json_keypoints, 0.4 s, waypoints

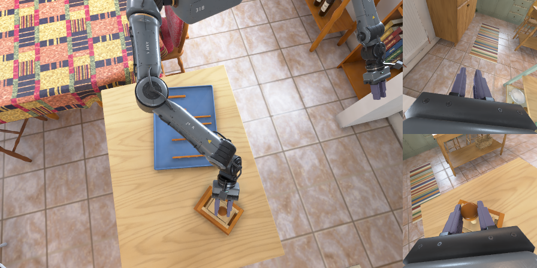R 764 -332 187, 65 -44 -61, -56 -83 0, 35. L 662 561 155, 85 -6 -53, -6 -100 0, 20. Base. Camera 705 -389 1079, -27 14 -95, 46 89 0
{"right": {"points": [685.1, -278.7, 260.4, 778.7, -309.0, 186.5, 748.3, -354.3, 186.6]}, "left": {"points": [560.3, 567.9, 218.2, 660.9, 541.0, 155.2, 663.5, 581.2, 155.1]}, "base": [0.0, 0.0, 0.000]}

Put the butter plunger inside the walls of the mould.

{"right": {"points": [682.7, -278.1, 253.1, 774.2, -313.0, 180.2, 749.3, -350.0, 180.3]}}
